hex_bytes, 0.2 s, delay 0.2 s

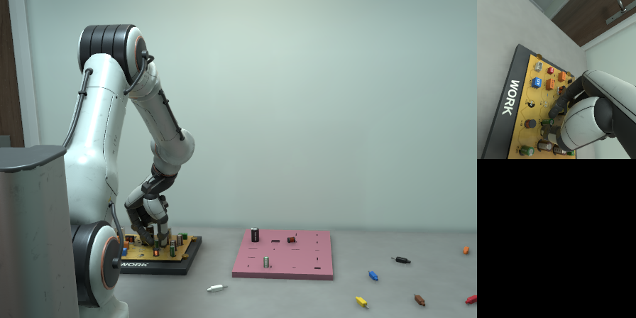R -226 536 1413, 23 96 15, -84 12 53, 4, tips 30 46 177, 30 84 177, 8 57 91, -14 53 83, -30 54 77. Base. Camera 593, -1 23 97, 100 3 0

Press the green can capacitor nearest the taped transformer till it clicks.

7F57EE7EA800800800FCD800800800800800800800800800800800800800800800800800800
